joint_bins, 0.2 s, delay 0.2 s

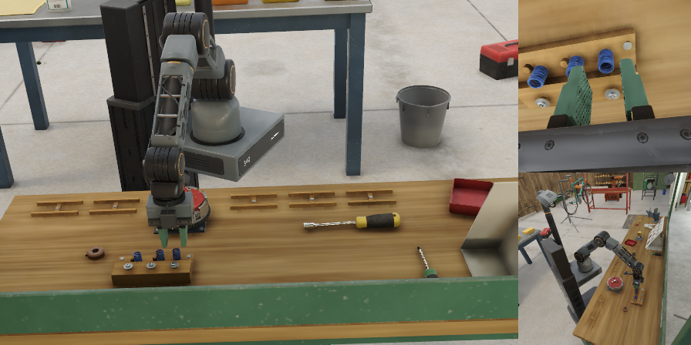R joints 70 42 87 0 50 -7, 240 -488 872, 0 0 -100, 89 46 0, 31. Torso joints 474. Base. Camera 1025 -1490 1740, -43 76 -49, 88 47 -4

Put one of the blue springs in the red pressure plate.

128 132 127 128 124 128 85 128 128 128 128
